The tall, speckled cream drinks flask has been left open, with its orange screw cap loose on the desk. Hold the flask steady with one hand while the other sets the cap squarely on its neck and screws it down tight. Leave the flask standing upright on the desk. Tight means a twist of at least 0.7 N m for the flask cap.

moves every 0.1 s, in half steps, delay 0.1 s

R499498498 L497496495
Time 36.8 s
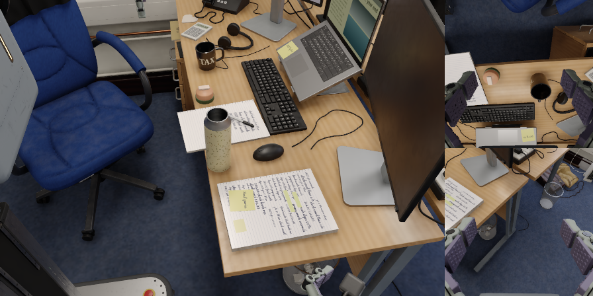C548 R555647297565550558570491429106e437620255 L433642535500600500487500599106e400560464

R496506505502498499500 L509506483496490497500
R494516517504496500500 L526518465492476493500
R489530538507490501500 L552536434484454488500
R484540557510486501500 L575552405476434486500
R481546573512484500500 L591556380467420486500
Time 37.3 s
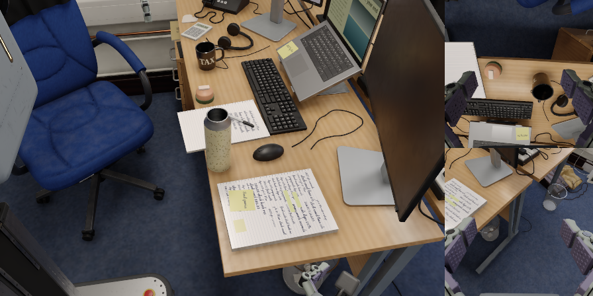C548 R554650301563548561572492432106e437621257 L439646529504600495471506596106e400561464

R479548581513482499500 L598554365461414488500
R476544584514482497500 L601546356456412490500
R473538586514482497500 L598536351451412495500
R471534587514484497500 L595524346449414499500
R472528589514484497500 L590514342446416505500
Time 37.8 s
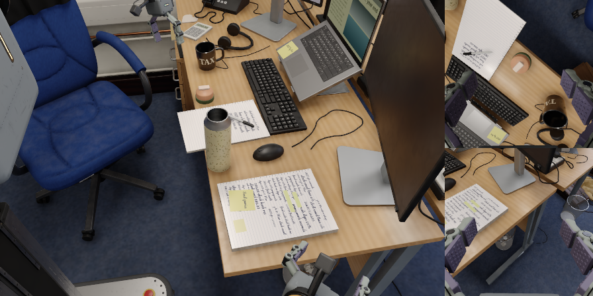C548 R550660318555542572580497440106e438624269 L459657502519595475424531557106e397566463

R470524590515484494500 L586502339441418510500
R471520592515484494500 L583494337437420515500
R468516591517484493500 L580482336435422518500
R468512594517486493500 L573472335431426525500
R468508589517486493500 L566462339432432526500
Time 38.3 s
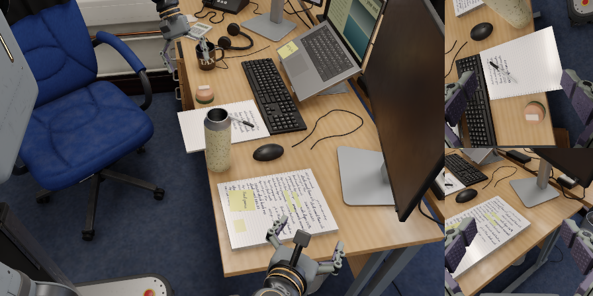C548 R544665337548531582586500449106e439625280 L477658470532582453406533492106e395572461

R469504584514488492500 L557456351434440530500
R474500568510490494500 L542458375444452527500
R478498551509494495500 L531466407456466520500
R485498531506496499500 L517476440473480513500
L506486469485490506500
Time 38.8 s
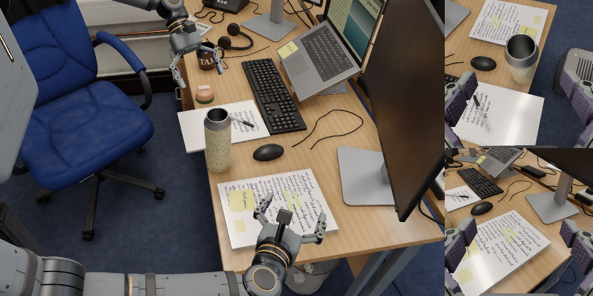C548 R539666352544522587590500455106e439625289 L487651444539567436413503450106e394578459

hold
hold
L498496497
hold
hold
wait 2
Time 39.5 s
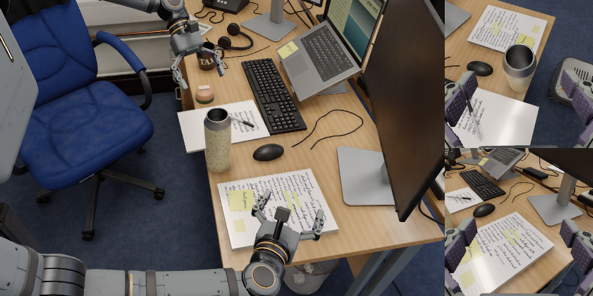C548 R539666353543521588590501456106e439625290 L488650442540564435415499448106e394580459

R498496497 L496496497
R497496495 L494494497
hold
L495494496
hold
hold
